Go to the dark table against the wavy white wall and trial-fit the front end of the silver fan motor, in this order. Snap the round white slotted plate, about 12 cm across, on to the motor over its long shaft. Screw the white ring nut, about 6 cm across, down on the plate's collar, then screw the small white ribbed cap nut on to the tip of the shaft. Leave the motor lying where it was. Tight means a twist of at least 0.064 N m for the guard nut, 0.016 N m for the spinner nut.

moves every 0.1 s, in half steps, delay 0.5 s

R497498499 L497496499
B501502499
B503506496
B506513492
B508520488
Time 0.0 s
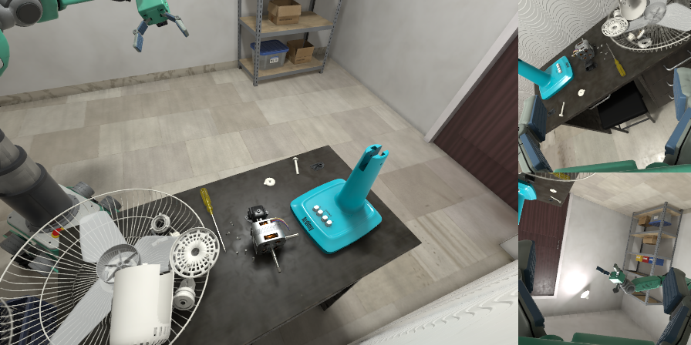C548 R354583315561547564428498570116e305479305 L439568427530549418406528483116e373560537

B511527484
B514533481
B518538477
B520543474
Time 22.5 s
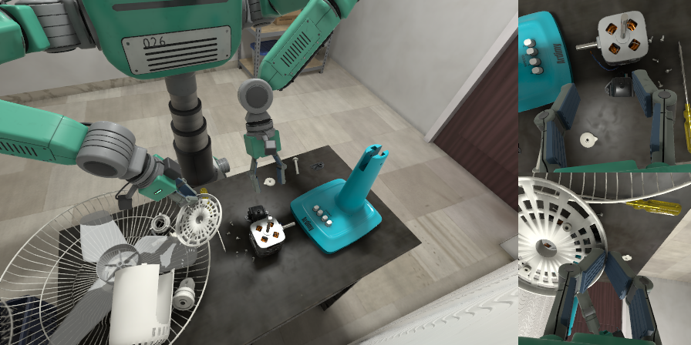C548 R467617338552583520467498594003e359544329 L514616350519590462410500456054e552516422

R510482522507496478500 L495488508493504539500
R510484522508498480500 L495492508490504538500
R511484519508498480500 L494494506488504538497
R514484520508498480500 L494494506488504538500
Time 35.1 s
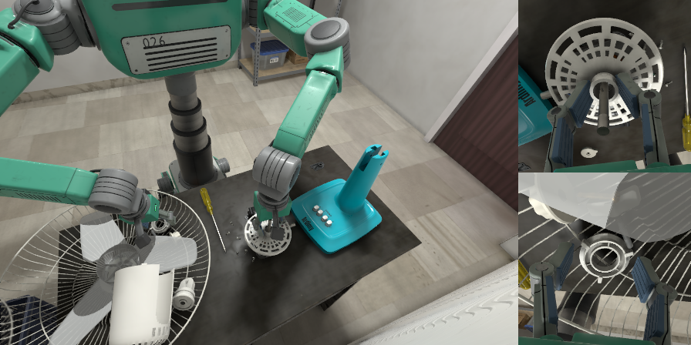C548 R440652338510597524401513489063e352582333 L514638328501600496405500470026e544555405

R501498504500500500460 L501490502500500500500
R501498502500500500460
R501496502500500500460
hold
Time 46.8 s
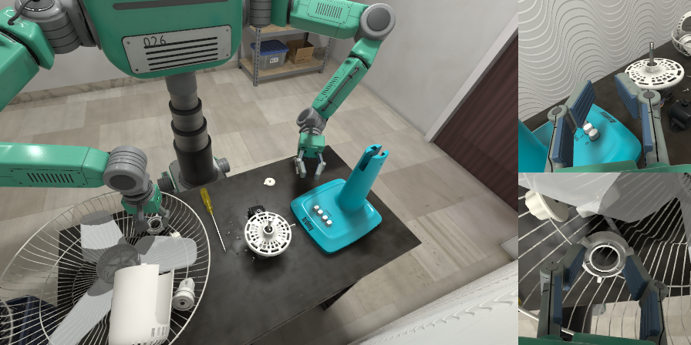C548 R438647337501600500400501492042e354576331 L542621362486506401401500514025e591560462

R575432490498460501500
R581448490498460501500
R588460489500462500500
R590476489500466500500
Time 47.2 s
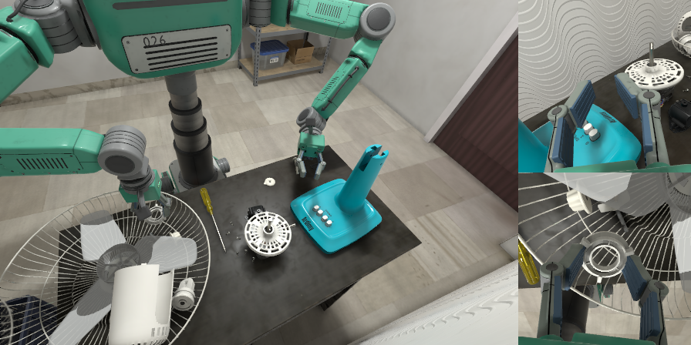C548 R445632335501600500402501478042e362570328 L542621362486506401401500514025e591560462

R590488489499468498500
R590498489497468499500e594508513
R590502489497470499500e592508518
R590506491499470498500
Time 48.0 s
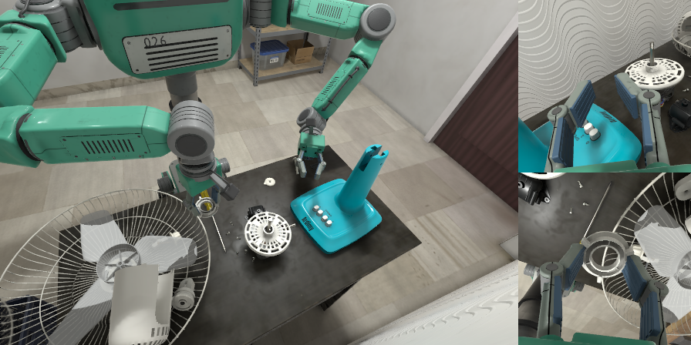C548 R481618331499600501427500431042e399563329 L543621362486506401401500514025e591560462

R579506490497472499500
R549502495497482497500
hold
hold
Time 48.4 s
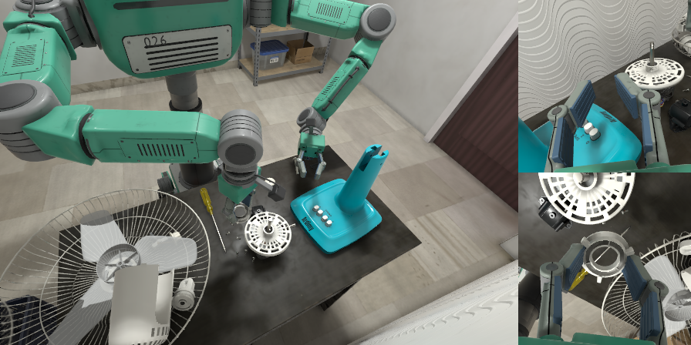C548 R501619329499600501444500417042e419563337 L543621362486506401401500514025e591560462

R493498498
hold
R496500501
R494512502
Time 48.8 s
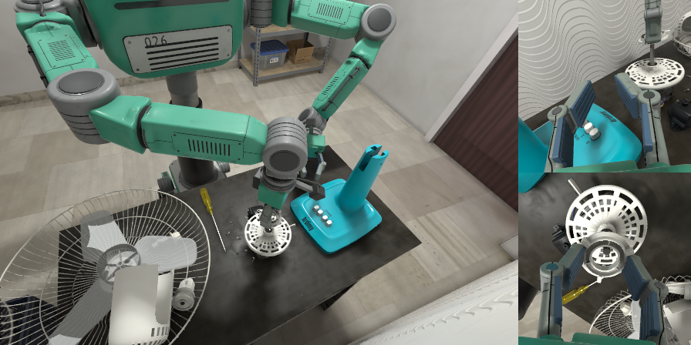C548 R515620328499600500458499409042e431562345 L543621362486505401401500514025e591560461

R492528501502500499500
R493544498
R496550499
R497542503
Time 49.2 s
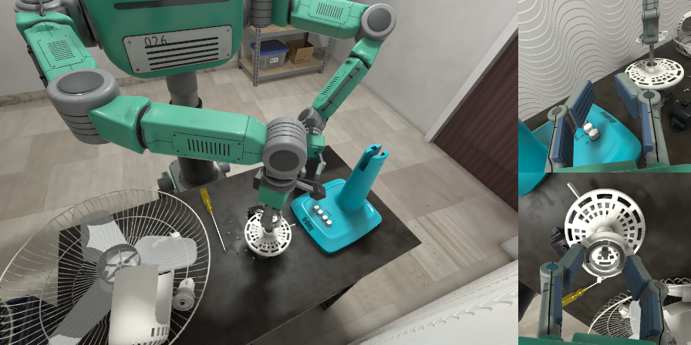C548 R515620327500600500457500409042e431563344 L543621362486506401401500514025e591560461

R496526501
R496510501
hold
hold
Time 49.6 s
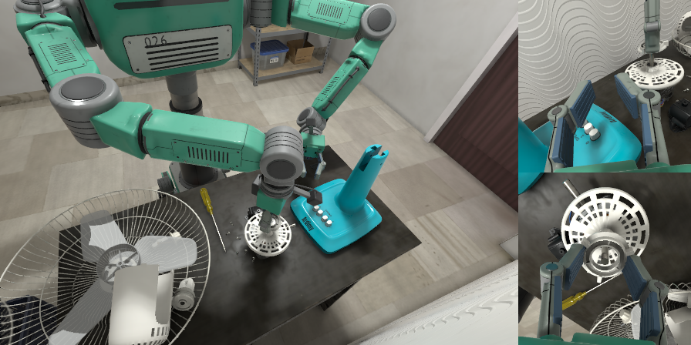C548 R514628327500600501457501410042e431567345 L543621362486506401401500514025e591560461

hold
hold
hold
R496494501
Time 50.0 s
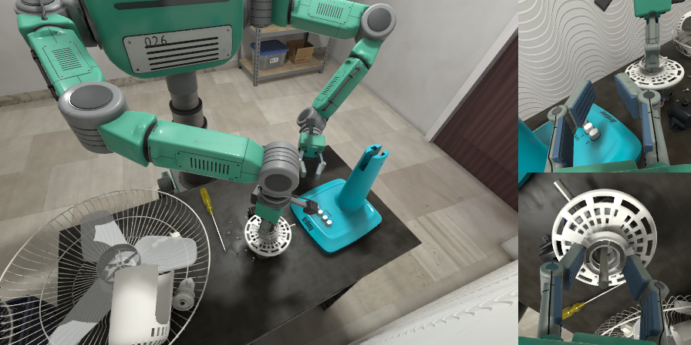C548 R514633327500600501457501409042e431569345 L543621362486506401401500514025e591560462

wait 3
R494502502
R494506502
R496510501
R496512501
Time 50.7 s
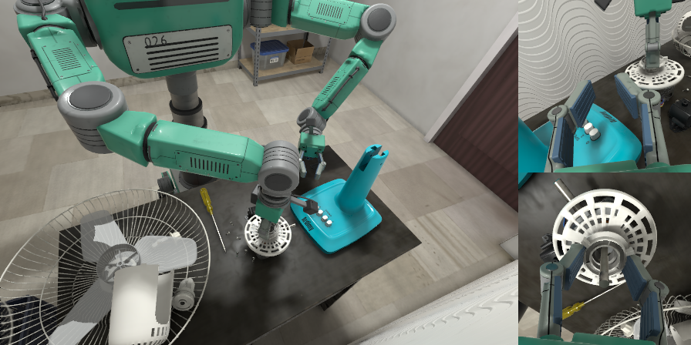C548 R514633327500600500457500409042e431569345 L543621362486506401401500514025e591560461

R496514501
hold
hold
R496506501
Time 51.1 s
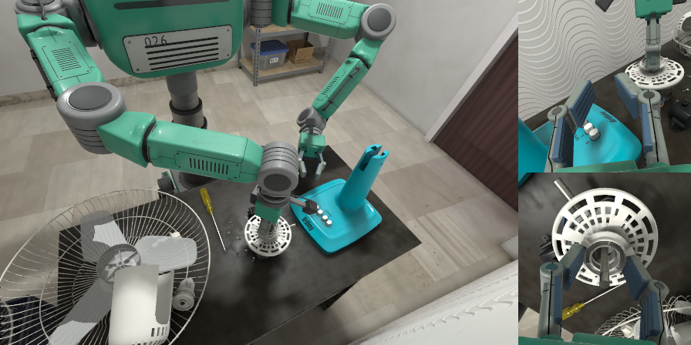C548 R514633327500600500458500409042e430569345 L543621362486505401401500514025e591560461

R498500501
hold
R498500501
hold
R497496503
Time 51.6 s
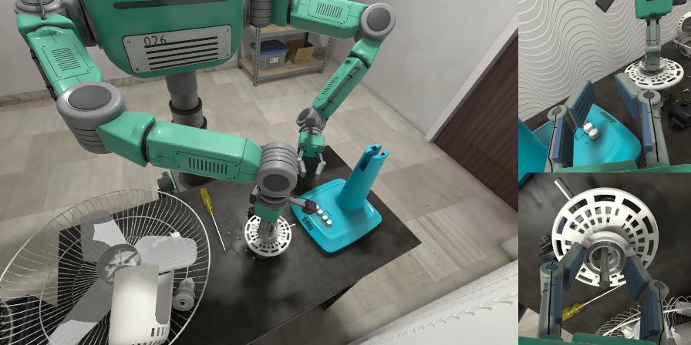C548 R514634327501600500458501409042e430570345 L543621362486505401401500514025e591560461

hold
R495496504
R494496502
hold
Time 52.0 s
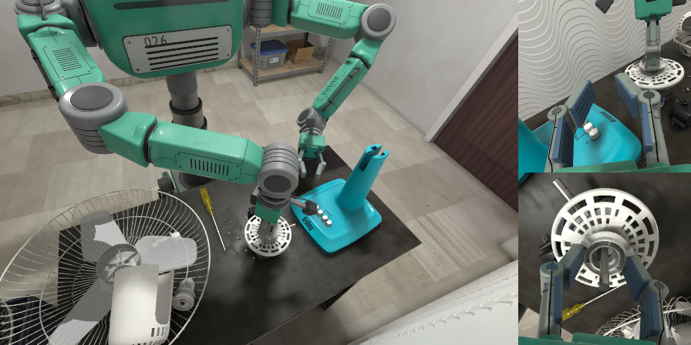C548 R514634327500600501457501410042e431570345 L543621362486506401401500514025e591560462

R494496500
hold
R496496499
hold
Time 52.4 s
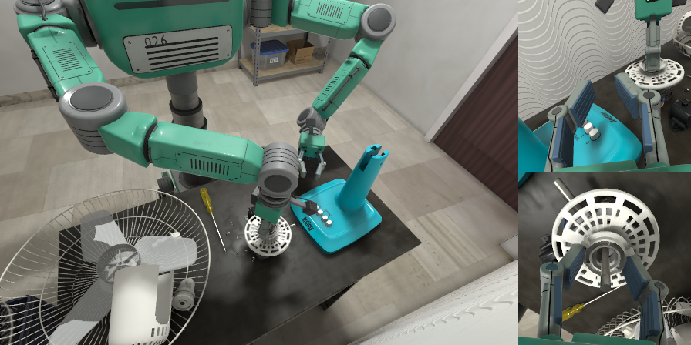C548 R514634327500600500458500409042e430570345 L543621362486506401401500514025e591560461

R497496499
R498496501
hold
R494498502
R494504502
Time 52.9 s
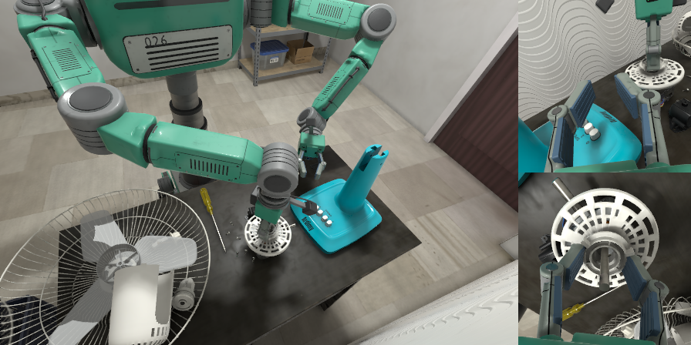C548 R514634327500600501458501409042e431570345 L543621362486506401401500514025e591560461

R496508501
R496506501
hold
hold
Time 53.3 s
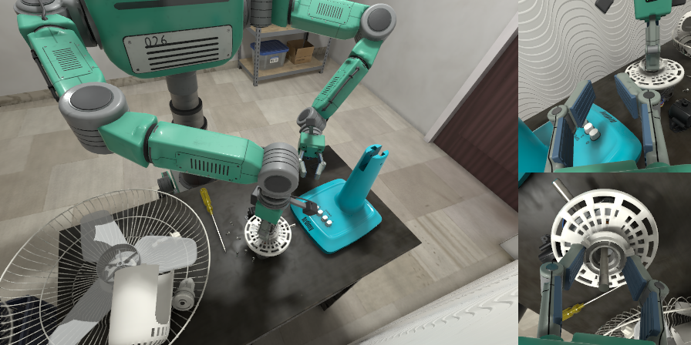C548 R514634327500600500457501409042e431570345 L543621362486506401401500514025e591560461

R496502501500544500500
R498502501500590500500e510512509
R498502501500610500500
R498502501500612500500
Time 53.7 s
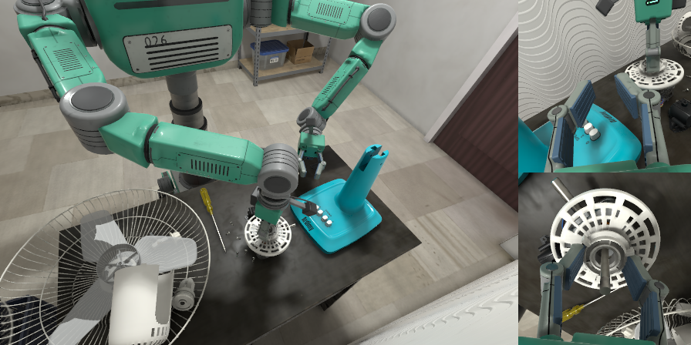C548 R514635327500600500458500409042e431570345 L543621362486505401401500514025e591560461

R498502501500614500500
R498502501500612500500
R498502501500612500500
R497502499501614502500
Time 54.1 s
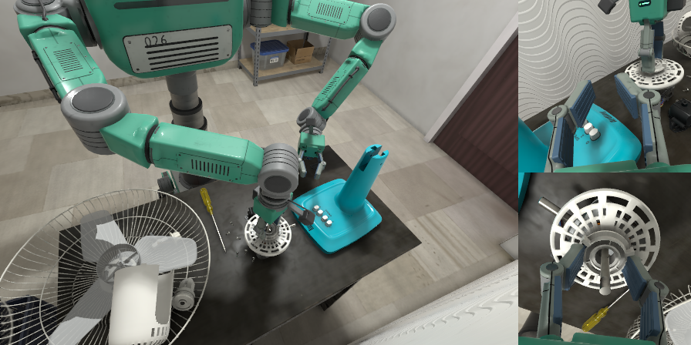C548 R514635328500600500419500441042e431571346 L543621362486505401401500514025e591560461

R497502499501614502500
R497502499500612500500e510514509
R497502497500612500500
R497502497500614500500
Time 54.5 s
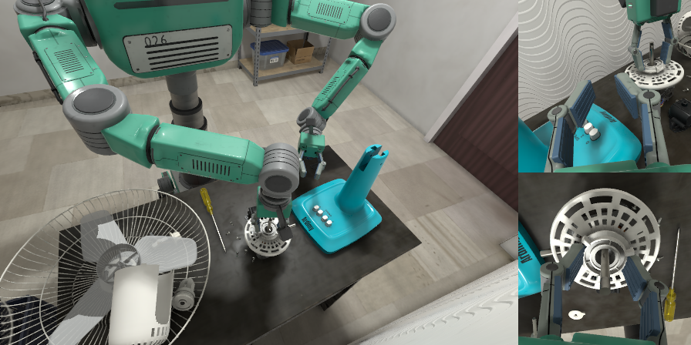C548 R514635328500600500402500518042e431571346 L543621362486505401401500514025e591560461

R495502498500614500500
R495502498500612500500
R495502498500612500500
R495502498500612500500
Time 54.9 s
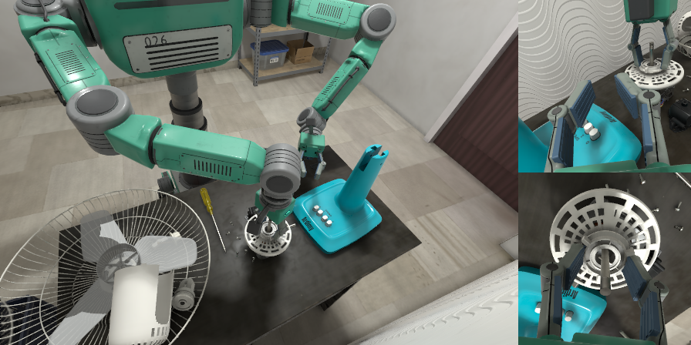C548 R515635327500600500445500583042e432573347 L543621362486506401401500514025e591560461

R493502498500612500500
R493502498500612500500
R493502498500614500500
R494502500501614502500e506514511
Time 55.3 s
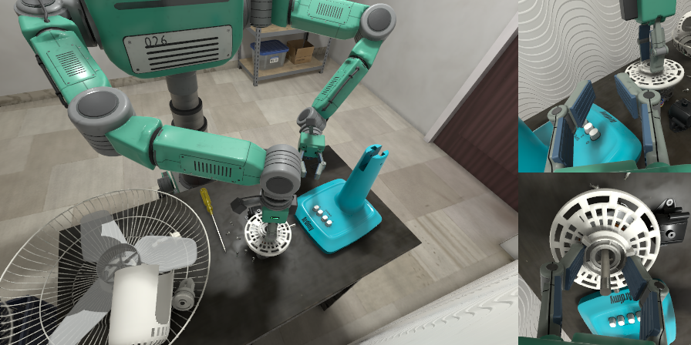C548 R515635327500600500523500597042e432573347 L543621362486505401401500514025e591560461

R494502500501612502500
R494502500500612500500
R494502500500612500500
R494502502500614500500
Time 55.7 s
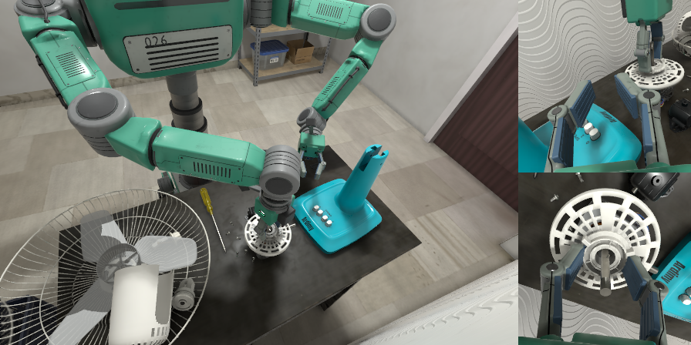C548 R515635327500600500586500551042e432574347 L543621362486505401401500514025e591560461

R494502502500614500500
R494502502500612500500
R494502502501612502500
R494502502501606502500e509514512
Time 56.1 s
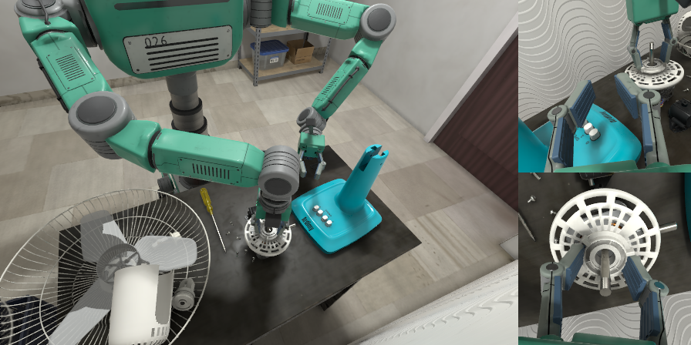C548 R514635327500600500596500473042e431576347 L543621362486506401401500514025e591560461

R496502501500568500500
R496502501
R496502501500506500500
hold
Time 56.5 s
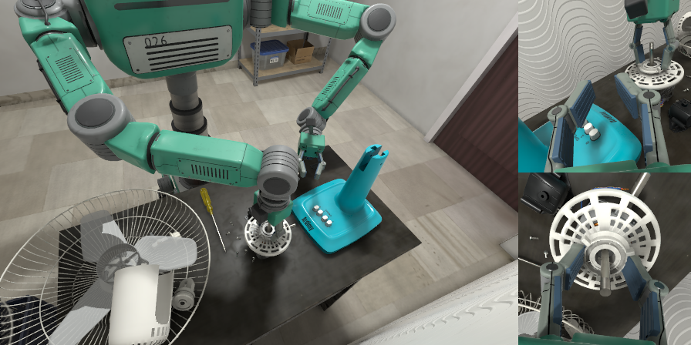C548 R514635327500600500547500412042e431577347 L543621362486505401401500514025e591560462

hold
R496502501502500499528
hold
hold
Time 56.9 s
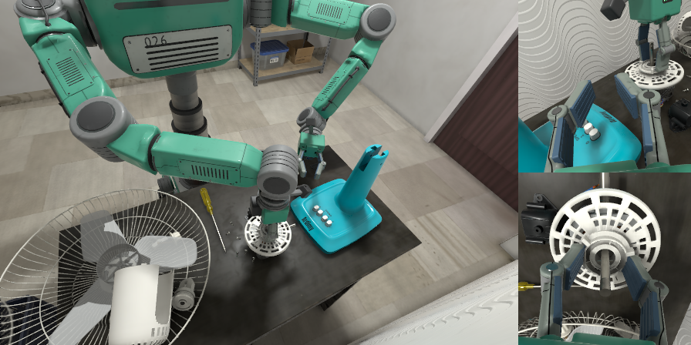C548 R514635327500600500518500402042e431578347 L543621362486505401401500514025e591560461

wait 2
R496496501500500500500
hold
R499496503
R501496502500494500500
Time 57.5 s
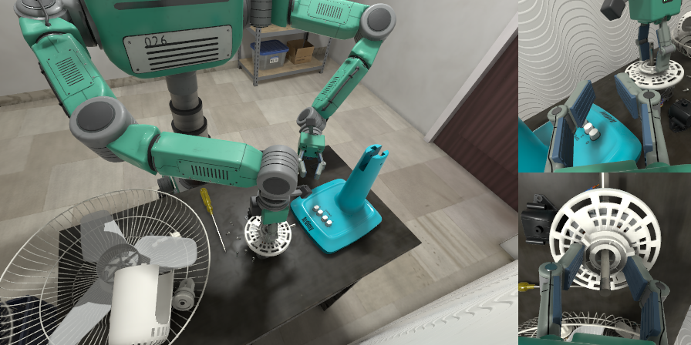C548 R514636327500600500518500402064e431579347 L543621362486506401401500514025e591560461

R501496502500456500500
R498496501499414498500
R496496501499394498500
R496496501499390498500
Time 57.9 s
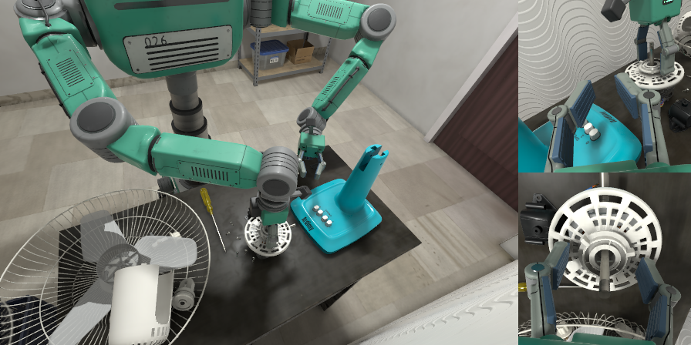C548 R514636327500600501518501402070e431579347 L543621362486506401401500514025e591560462

R498496501500390500500
R498496501500390500500
R497496503499388498500
R495496504499388498500
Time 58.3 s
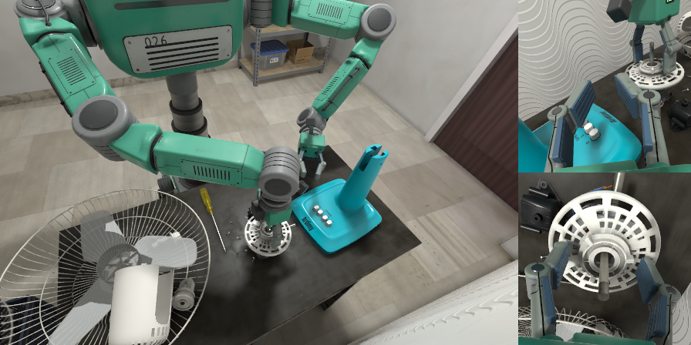C548 R514636327500600500556500417070e431577347 L543621362486506401401500514025e591560462

R496496501500388500500
R498494501500390500500
R498496501502390499500
R496496501501390497500e506502504
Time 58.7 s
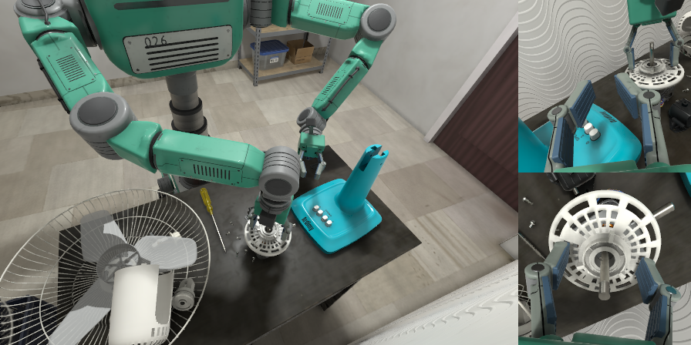C548 R514636327500600500598500482070e431575347 L543621362486506401401500514025e591560462

R496496501499390498500
R496496501500390500500
R496496501500390500500
R497496503500390500500
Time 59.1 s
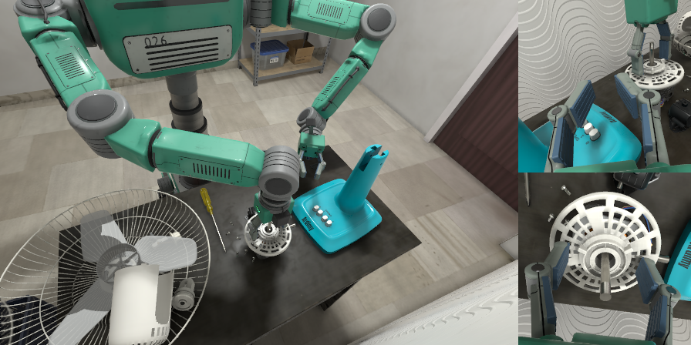C548 R514636327500600500581500559070e432574347 L543621362486506401401500514025e591560462

R496496501499388498500
R496496501499390498500
R496496501499390498500
R496496501500390500500
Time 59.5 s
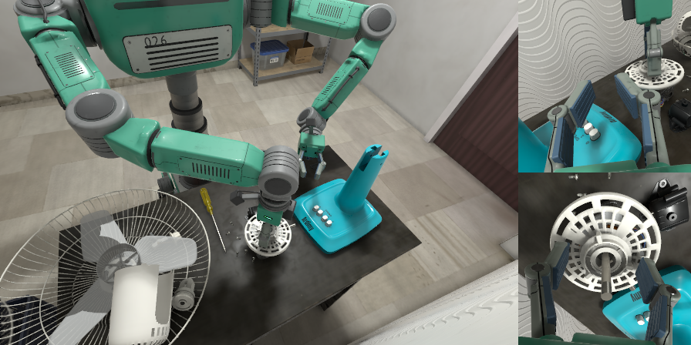C548 R514635327500600501514499599070e432573347 L543621362486506401401500514025e591560461

R496496501500388500500
R496496501500388500500e509506507
R496496501500390500500
R497498503502390499500
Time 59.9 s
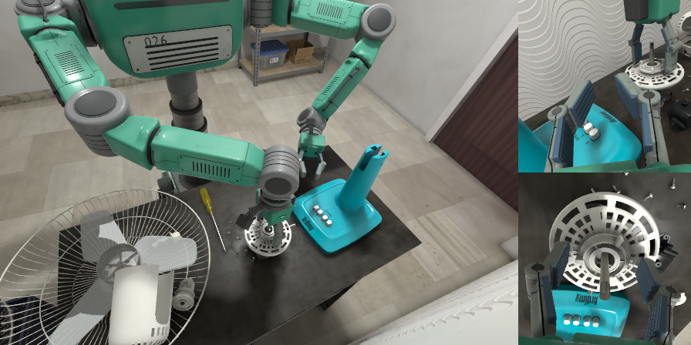C548 R514636327500600500438500578070e431572346 L543621362486506401401500514025e591560461

R498496501499390498500
R498496501499396498500
R496496501500434500500
R496496501500474500500
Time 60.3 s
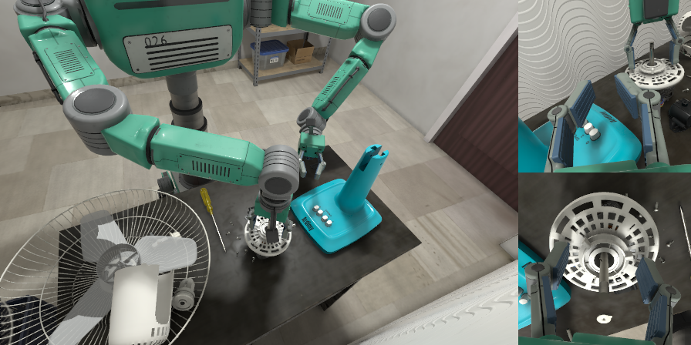C548 R514635327500600500400500509070e431572346 L543621362486506401401500514025e591560461

hold
R496496501500500500460
R496496501500502500460
R497496503500500500460
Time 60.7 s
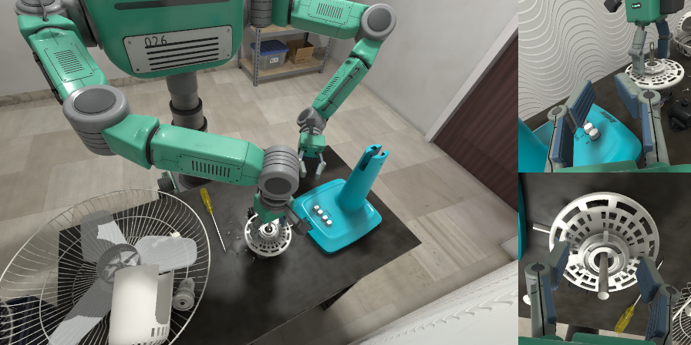C548 R514635327500600500421500439070e432571346 L543621362486506401401500514025e591560462

R496498501500500500500
R496498501500500500460
R496498501500500500490
R496498501500508500490
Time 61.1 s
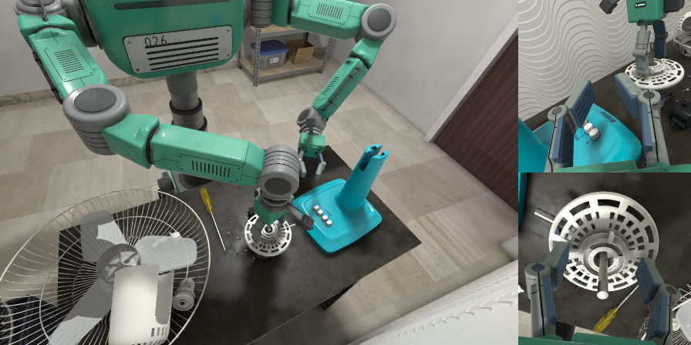C548 R514635327500600501424500435070e432571346 L543621362486506401401500514025e591560462

R496498501500546500490
R496498501500586500500
R496498501500606500500
R496498501500610500500
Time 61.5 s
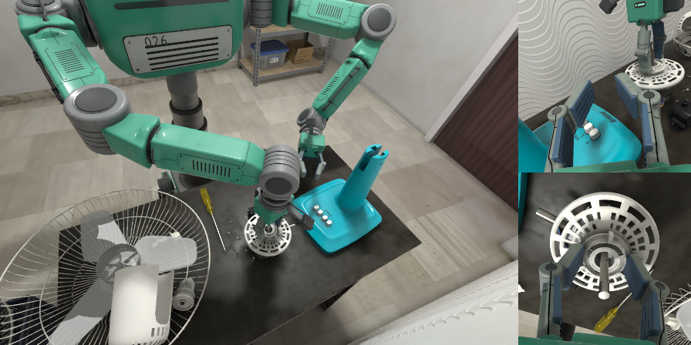C548 R514635327500600501424500435044e432571346 L543621362486506401401500514025e591560462

R496498501501612502500
R496498501501612502500e508510510
R496498501501612502500
R496498501500612500500
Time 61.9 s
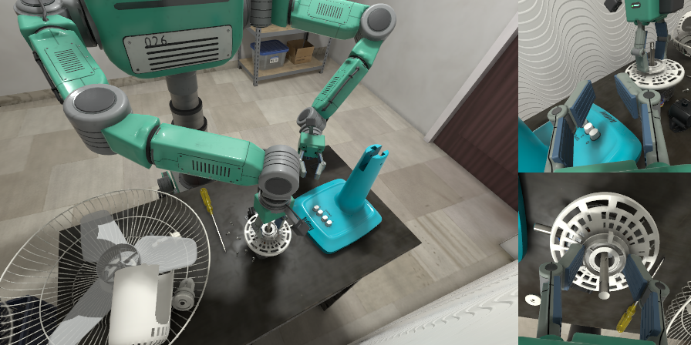C548 R514635327500600501404500471044e431571346 L543621362486506401401500514025e591560461

R496498501501610502500
R498498501501610502500
R498498501501612502500
R496498501500612500500
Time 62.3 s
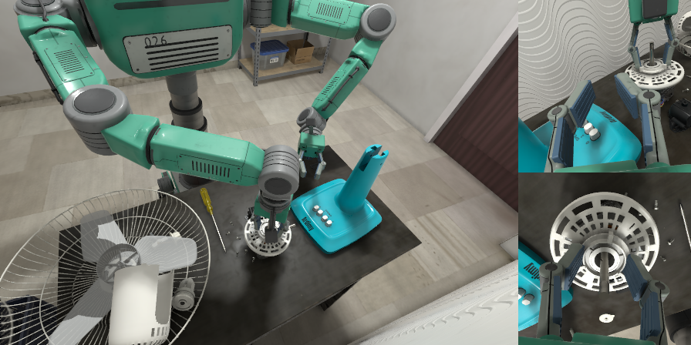C548 R514635327500600500413500550044e431572346 L543621362486506401401500514025e591560461

R496498501500612500500e505512507
R496498501500612500500
R498498501500612500500
R497498499502610499500
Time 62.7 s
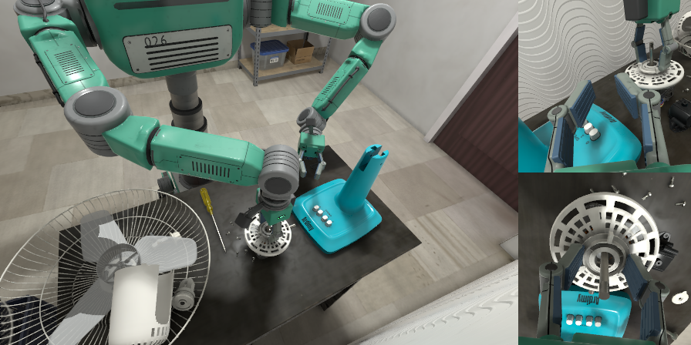C548 R514635327500600500476500597044e432572347 L543621362486506401401500514025e591560461

R497498499500612500500
R497498499500612500500
R496498499500612500500
R496498499500610500500
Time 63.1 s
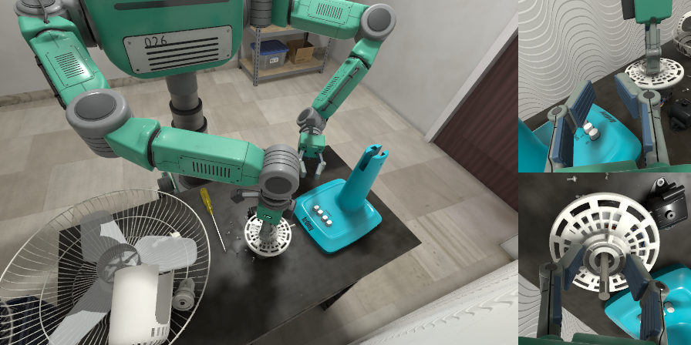C548 R514635327499600500554500584044e432574347 L543621362486506401401500514025e591560462

R496498499500612500500e507512508
R496498499498612501500
R496498499498612501500
R496498499501612502500
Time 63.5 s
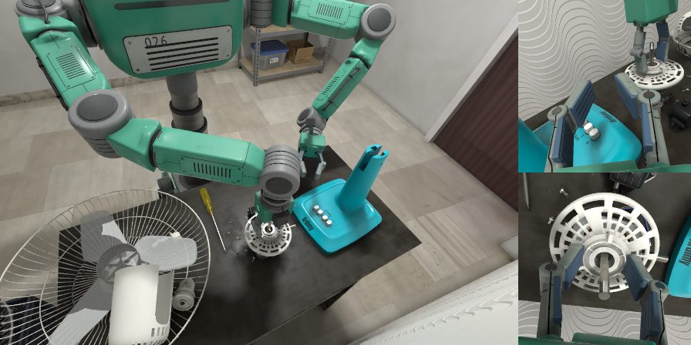C548 R514635327499600501598500519044e432575347 L543621362486505401401500514025e591560462

R496498499501612502500
R494498500500604500500
R494498500500566500500
hold
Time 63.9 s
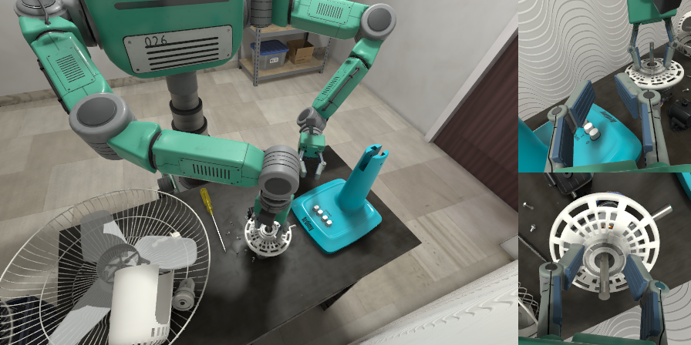C548 R515635327500600500581500442044e431577347 L543621362486506401401500514025e591560461

hold
hold
R496498501500500500526
hold
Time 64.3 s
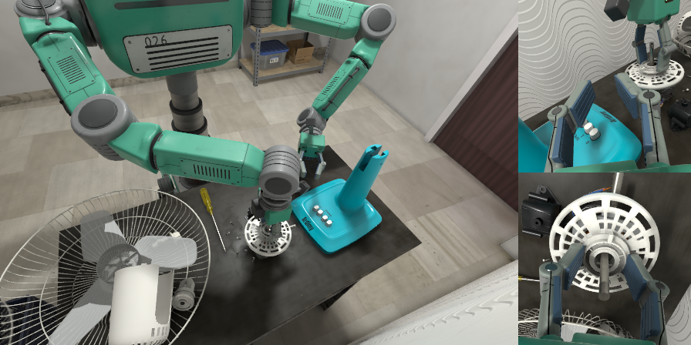C548 R514636327501600500519500402044e431578347 L543621362486506401401500514025e591560461

hold
hold
hold
R496496501
R496496501500476500500
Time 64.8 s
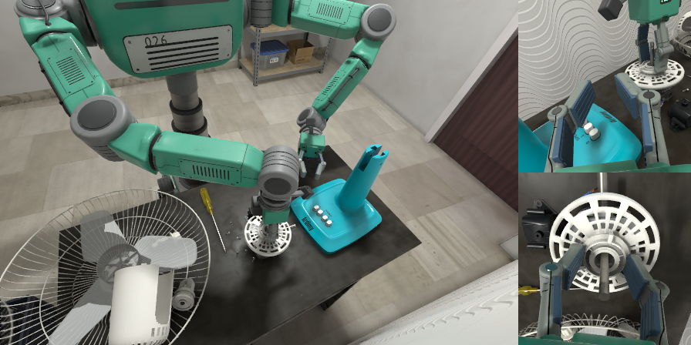C548 R514636327500600501514500401044e431578347 L543621362486506401401500514025e591560461

R496496501500436500500
R496496501500408500500
R499496503499398498500
R499496503499394498500
